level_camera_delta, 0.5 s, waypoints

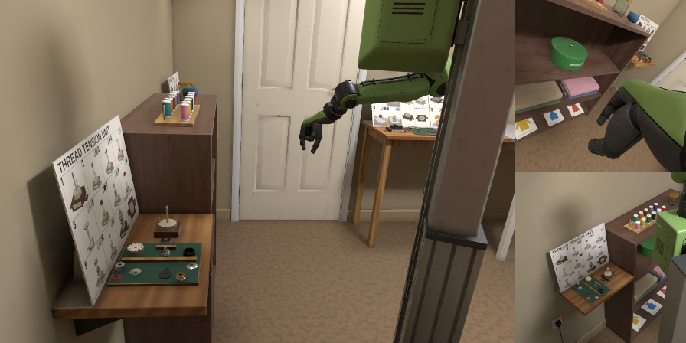R 190 343 1224, -8 100 -4, -65 -2 76, 14, tips 15 26 124, 15 67 126, 6 44 74, -10 40 66. Base. Camera 516, 1 34 94, 100 -4 0

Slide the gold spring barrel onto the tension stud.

R500499499500500500501t500500500i500501500m500500500r500500499 B499500553
